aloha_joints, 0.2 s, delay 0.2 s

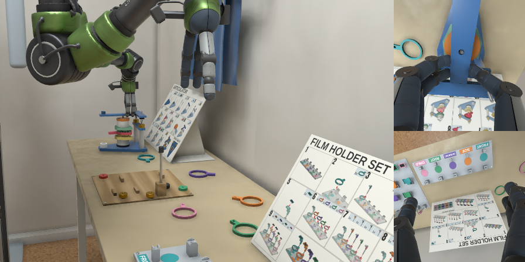R joints 38 -4 135 -35 -105 -138, 301 -469 402, 0 1 -100, 14 99 0, 126, tips 0 -75 146, 12 74 147, -12 74 147. L joints 48 15 69 -29 -57 -128, 399 637 156, 1 -3 -100, 1 100 -3, 22, tips 0 20 145, 12 -19 145, -12 -18 146. Torso joints 840. Base. Camera 47 -1145 481, 34 91 -22, 94 -34 3
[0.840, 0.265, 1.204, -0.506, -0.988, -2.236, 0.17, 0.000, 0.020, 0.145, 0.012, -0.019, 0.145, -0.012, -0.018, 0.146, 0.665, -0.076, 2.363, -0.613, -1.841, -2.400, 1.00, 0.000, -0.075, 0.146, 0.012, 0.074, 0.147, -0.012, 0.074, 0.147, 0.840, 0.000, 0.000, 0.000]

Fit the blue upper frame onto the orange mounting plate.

[0.840, 0.270, 1.172, -0.516, -0.963, -2.220, 0.06, 0.000, -0.002, 0.136, 0.012, 0.000, 0.138, -0.012, 0.002, 0.137, 0.666, -0.076, 2.363, -0.612, -1.840, -2.400, 1.00, 0.000, -0.075, 0.146, 0.012, 0.074, 0.147, -0.012, 0.074, 0.147, 0.840, 0.000, 0.000, 0.000]
